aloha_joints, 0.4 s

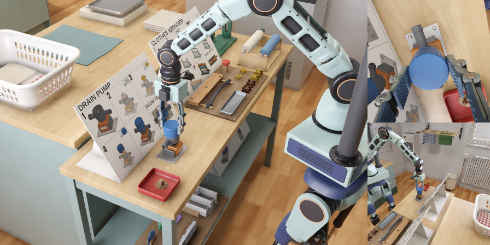R joints -40 41 -9 94 8 46 104, 472 299 126, 0 0 -100, -97 -25 0, 58. Torso joints 441. Camera -443 1108 1051, 58 -55 -60, -69 -73 0
[-0.706, 0.715, -0.155, 1.638, 0.145, 0.800, 1.807, 0.42, 0.441]

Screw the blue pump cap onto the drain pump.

[-0.855, 0.746, -0.361, 1.636, 0.329, 0.823, 2.502, 0.36, 0.441]
